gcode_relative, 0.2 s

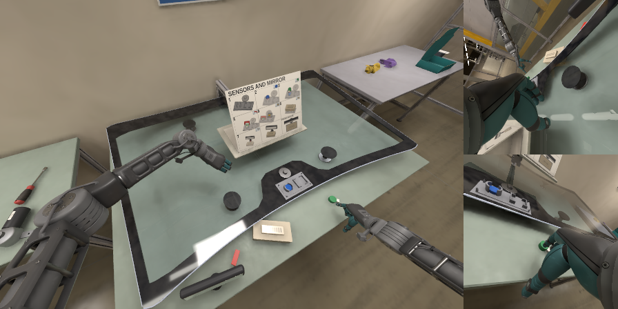R 471 -490 909, 4 1 -100, 100 3 4, 68, tips 21 -8 125, 16 106 124, 6 44 79, -10 40 71. L 623 88 1040, 37 -21 -90, 50 87 0, 39, tips 15 -20 124, 22 -74 125, 4 -74 125, -13 -75 122. Base. Camera 234 6 1654, 60 5 -80, 8 -100 0

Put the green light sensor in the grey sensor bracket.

T1 G91 G1 X1.0 Y0.2 Z0.0 A0.0 B0.0 C0.5 S65.4
T1 M100 (thumb) -5.2 8.3 1.7
T1 M100 (index) 0.1 -4.8 1.8
T1 M100 (middle) -0.3 0.0 -4.2
T1 M100 (ring) -0.1 1.2 -4.5
T2 G91 G1 X0.1 Y-1.0 Z1.0 A0.0 B0.0 C0.0 S39.2
